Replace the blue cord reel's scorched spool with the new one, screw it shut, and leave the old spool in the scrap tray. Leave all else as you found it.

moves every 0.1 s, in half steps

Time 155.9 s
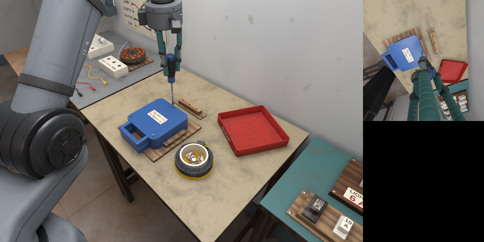C543 R486584409502600501550498586036e461506355

R494500505498612501500
R496500505500612500500
R501500504499612498500
R499500506499612498500
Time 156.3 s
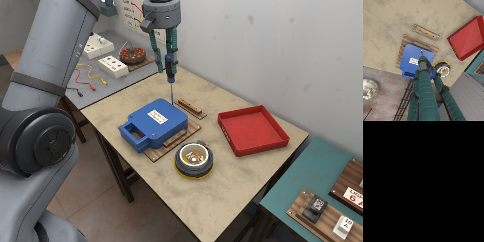C543 R485584410502600499598498520036e459509358

R499500508500614500500
R500500507500616500500
R504500505500614500500
R504500505500614500500
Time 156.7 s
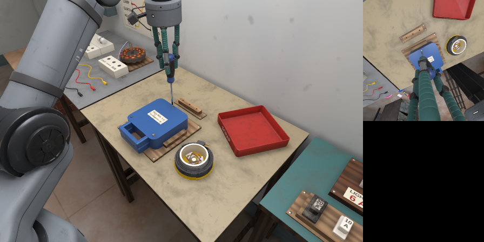C543 R485584411500600498579498438036e460513360

R505500504499612498500e499526513
R505500504499612498500
R506500501499614498500
R507500500500614500500
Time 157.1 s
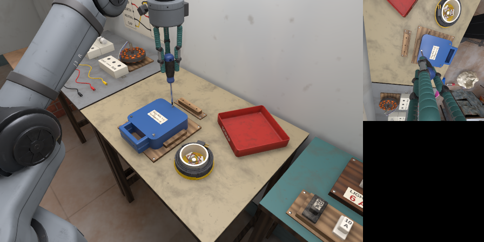C543 R486584412499600498505498400036e460518362

R507500500500614500500
R506500498497614500500e500524503
R503500498497612500500
R504502495499612498500
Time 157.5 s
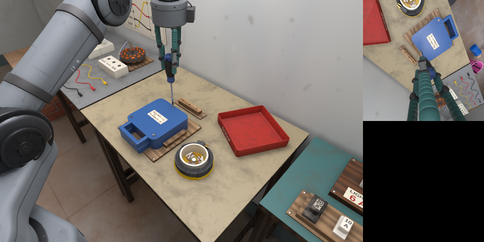C543 R488584412497600500428498431036e460522363

R502500493499612498500
R502498493499614498500e493522500
R501500494497616500500
R498502494498606501500
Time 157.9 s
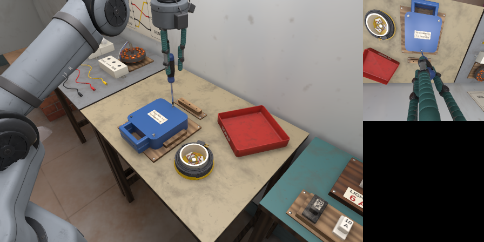C543 R488584410498600502400498509036e458527362

R499504496498566501500
R499506498500522500500
R500510500
R500510500
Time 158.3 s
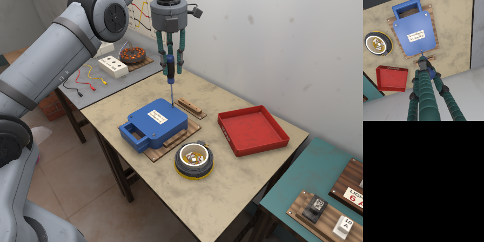C543 R488585410499600502407498538036e457529362

hold
hold
hold
hold
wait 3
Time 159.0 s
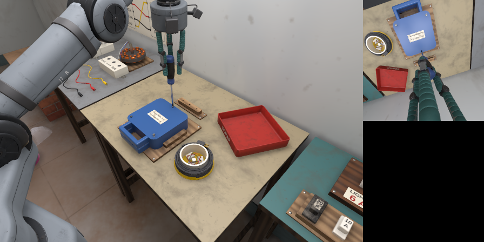C543 R488586410499600502407498538036e457529362

R501504504500456500500
R500506507500412500500e505490504
R500506507501394502500
R500506507501392502500
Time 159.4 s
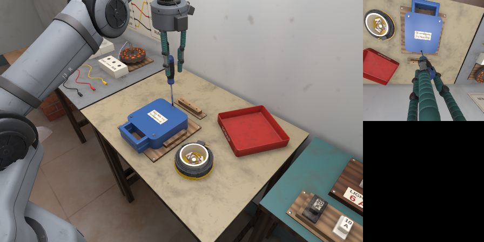C543 R488586411498600501401498487036e458527363

R499506506503392500500
R496506505503392500500
R496506505500394500500
R495506506500392500500e501490504
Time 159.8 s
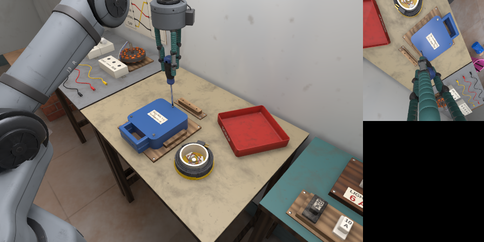C543 R487586412498600499440498420036e459522363

R497506502501394502500
R496506501501392502500
R496506501501392502500
R496506501500392500500
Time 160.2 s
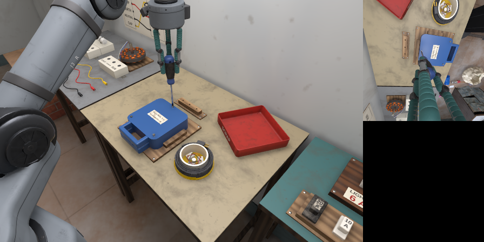C543 R486586412499600498516498401036e459518362

R494506499501394502500
R496506498501392502500
R496506498501392502500
R498506497500392500500
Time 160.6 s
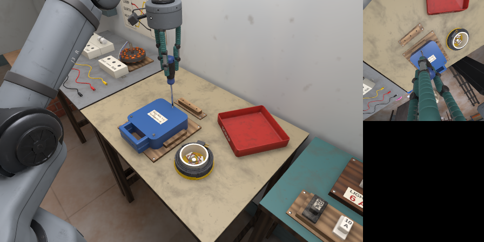C543 R485586411501600498581498441036e458514361

R499506496500392500500
R499506496500394500500e497486492
R501506494500394500500
R502506496500392500500
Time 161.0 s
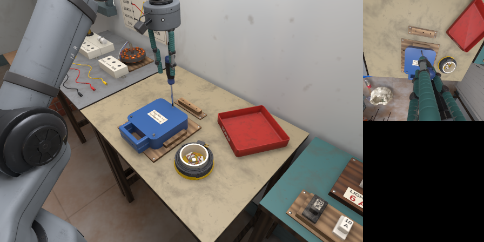C543 R485586410503600500598497518036e458509358

R504506495498392501500
R505506496500394503500
R505506496501392502500
R505504496500398500500
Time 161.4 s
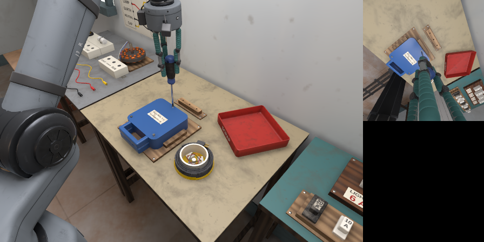C543 R486586409502600501557498582036e460506355

R502504499500436500500
R501504502500476500500
hold
hold
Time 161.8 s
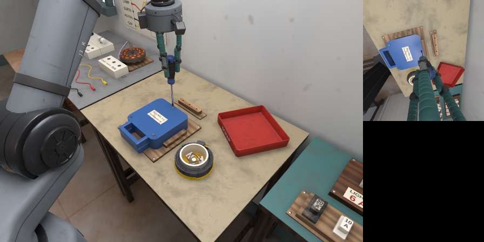C543 R486586409502600502531498595036e461506355

hold
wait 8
R500492500500508500500
R500478500500520500500
R498470501500542500500
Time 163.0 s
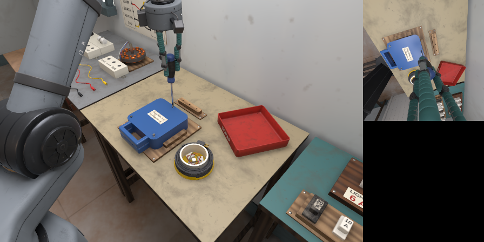C543 R486584409502600502538498593036e461505354

R494472499501566502500
R488480497501584502500
R479486495501594502500
R471492494501600502500e466492498
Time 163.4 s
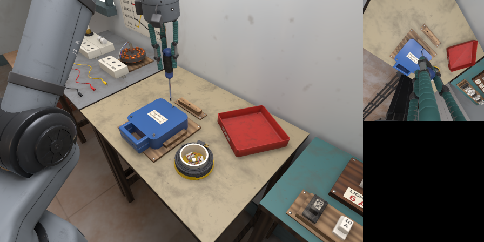C543 R484579408502600502583497555036e458504354

R466498490500600503500e462494498
R463500490498600501500
R465500493498600501500
R467500492501598502500
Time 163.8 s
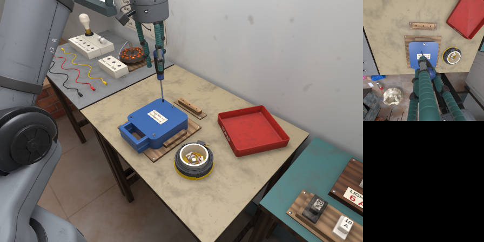C543 R476579406501600501599499483036e450503353

R467498492501600502500
R464498492500600503500
R465500493500602503500
R470500492498600501500
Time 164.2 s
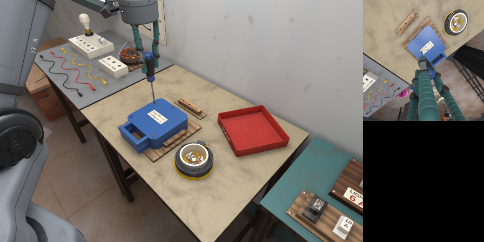C543 R469579405500600502561501421036e443501351

R469498491498600501500
R469498491498600501500
R469500491500602503500
R471500491500600503500e472506493
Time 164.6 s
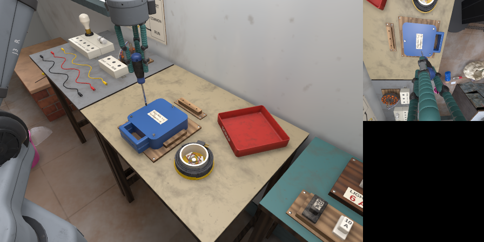C543 R462579403499600502490502401036e437501349

R471500491497600502500
R470500490497600502500
R470500490498600501500
R471500487497600502500
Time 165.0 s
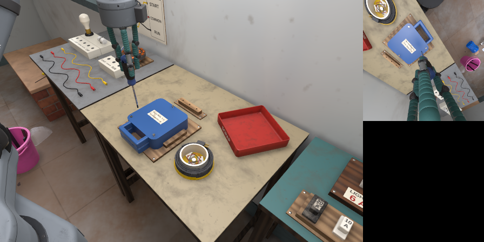C543 R456579401499600502424500435036e431501347

R471498487497596502500
R475500489497586502500
R479500491497568502500
R488500494498540501500
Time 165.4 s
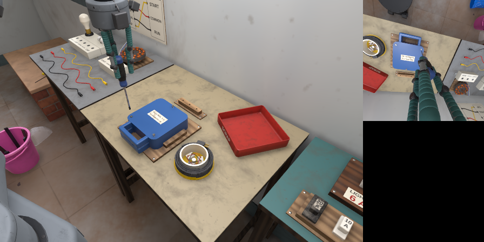C543 R450579398498600502400498492036e427501344

hold
R500500500
hold
hold
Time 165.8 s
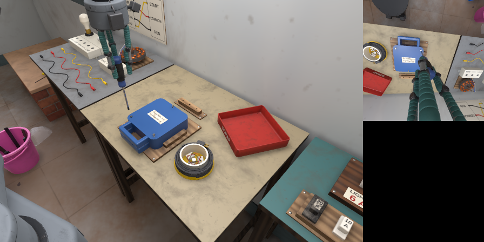C543 R450579398498600502400498498036e426501344

hold
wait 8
R504512502
R505526504
R504530502
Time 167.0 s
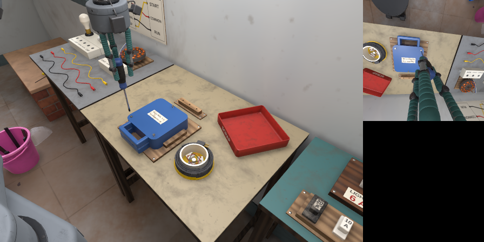C543 R450581398498600502400498498036e427502345

R500522500
R499516498
R500512500
R500508500
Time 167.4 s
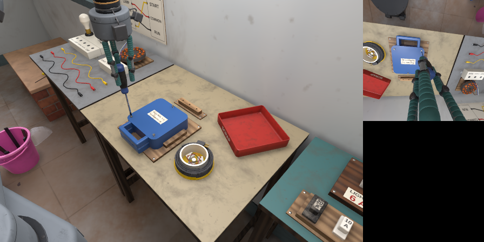C543 R450586398498600502400498498036e427503345

R500506500
R500506500
R500506500
hold
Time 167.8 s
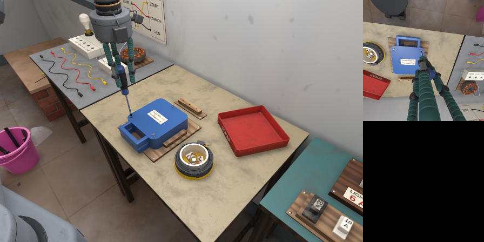C543 R450587398498600502400498498036e427504345

hold
hold
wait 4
R499506506499456498500
R499508508499412498500e503506515
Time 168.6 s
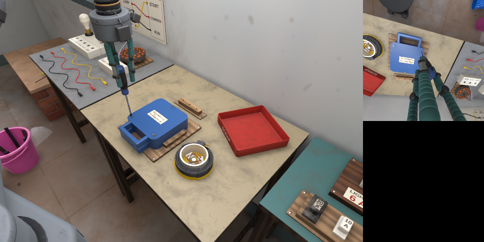C543 R450587399498600501403498476036e427504346

R498508507500394500500e504504512
R498508504501392502500
R496504505501394502500
R495504504501394502500
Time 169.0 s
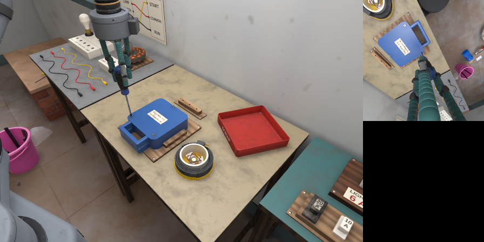C543 R449587400498600499449498414036e428503348

R494504502501394502500
R496504501501394502500
R496504501501394502500
R494504499501392502500
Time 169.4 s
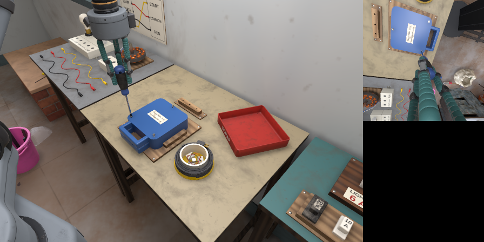C543 R448587400499600498525498403036e429501349

R496504498501392502500
R496504498501392502500
R496504498500394500500e495494496
R496504495500392500500
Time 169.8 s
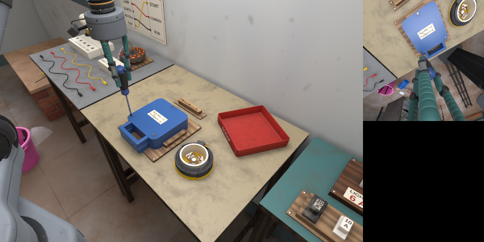C543 R447587399501600498587498451036e428499348

R498504494501392502500
R499504496501392502500
R502504496498392501500
R502504496498394501500
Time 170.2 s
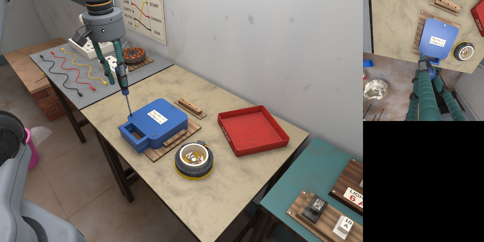C543 R447587398502600500596498528036e429496346

R502504496500394500500
R504504495500392500500
R505504496500392500500e506496495
R506504498498394501500
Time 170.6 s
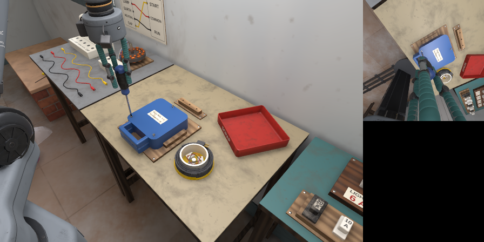C543 R448587397502600501547498588036e430494344

R506504498500394500500
R506502498500402500500
R504496499500444500500
R500488500500498500500
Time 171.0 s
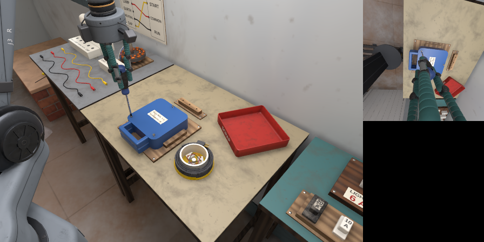C543 R449586397501600502495498600036e433493343

R496488501499554498500
R493492500499594498500
R494498502499612498500
R496500505500614500500
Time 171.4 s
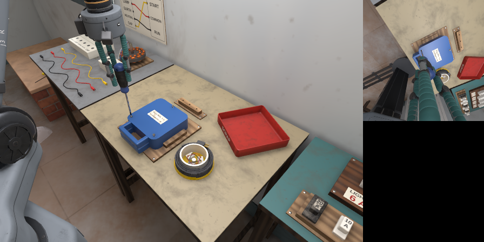C543 R448585397502600501560498580036e431494343

R496500505500616500500
R496500505500616500500e485514511
R496500505499614498500
R499500506499612498500
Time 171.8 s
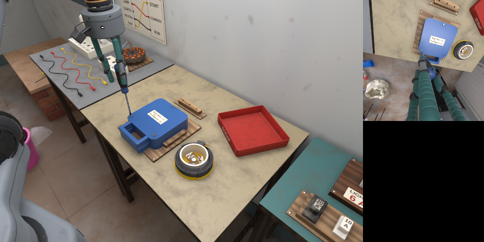C543 R447585399502600499600498507036e428496346

R502500506499612498500
R504502505500614500500
R502500506502614499500
R502500506499616498500
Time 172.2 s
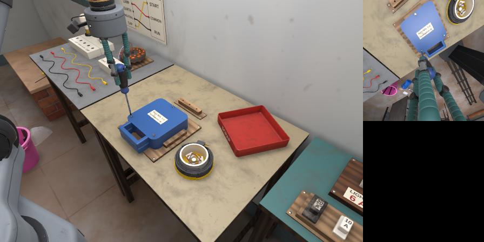C543 R448585400500600498571498429036e428499348

R505500504499614498500
R507500502499614498500
R507498502502612499500e496512498
R506500501500614500500
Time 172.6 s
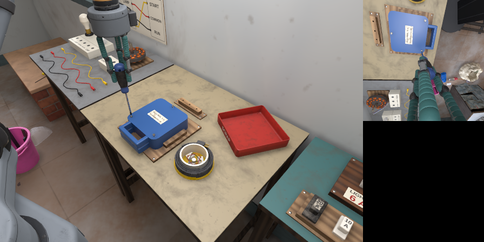C543 R449585400498600498493498400036e428501348

R505500496499614498500
R506500498499614498500
R505500496499614498500
R504500495499614498500
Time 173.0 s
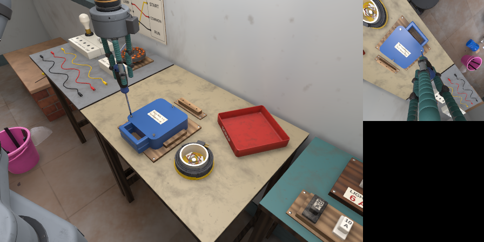C543 R450585400498600500420498440036e428503347

R502500493499614498500
R501500494499608498500e490512493
R500504497500566500500
R499508498
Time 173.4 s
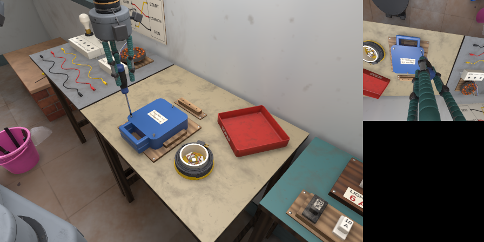C543 R450586399498600502400498497036e426505346

R500508500500504500500
R501508502
R501506502500500500500
hold
hold
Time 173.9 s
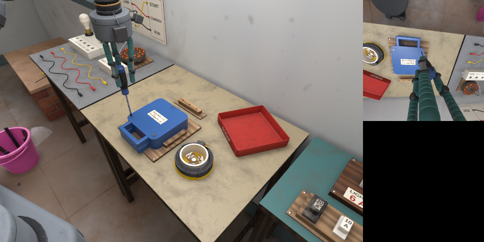C543 R450587399498600501400498498036e427505346

hold
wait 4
R500504503500454500500
R499506506500410500500
R498506507500394500500
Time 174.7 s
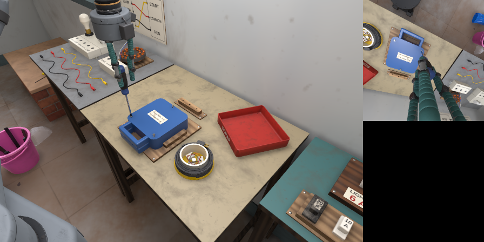C543 R450587400498600500410498457036e427505347

R498506504501394502500
R497506502503392500500
R495506504501392502500
R495506504500392500500
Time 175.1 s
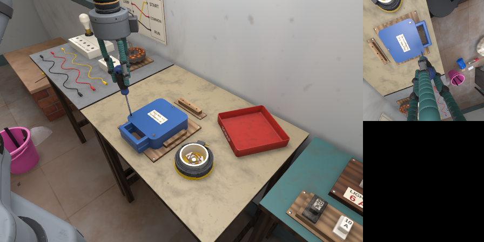C543 R449587400499600498467498406036e428503349

R495506504501392502500
R496506501501392502500
R494506499501394502500e496496498
R496506498501392502500
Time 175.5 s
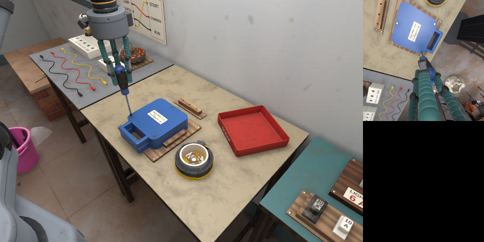C543 R448587400500600498544498410036e428501349

R495506496501392502500
R496506495501390502500
R498506497501392502500
R498506497500392500500
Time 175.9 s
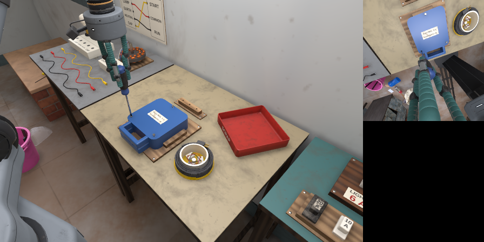C543 R447587399502600499595498469036e428498347

R499506496500390500500
R501506494500392500500
R502504496500392503500e502492493
R505504496498394501500
